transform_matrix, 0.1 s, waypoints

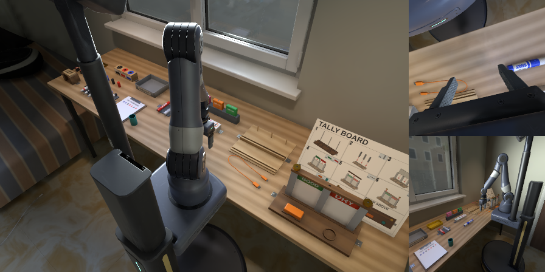R 286 125 935, 0 -1 -100, 0 100 -1, 85. Base. Camera -342 -417 1792, 54 45 -71, 61 -79 -4
matrix: -1.000 0.004 0.004 0.286 0.004 1.000 -0.005 0.125 -0.004 -0.005 -1.000 0.935; gripper: 0.085
base: 0.000 0.000 0.000

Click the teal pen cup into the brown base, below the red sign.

matrix: -1.000 -0.007 -0.003 0.286 -0.007 1.000 0.004 0.273 0.003 0.004 -1.000 0.935
base: 0.001 0.000 0.000
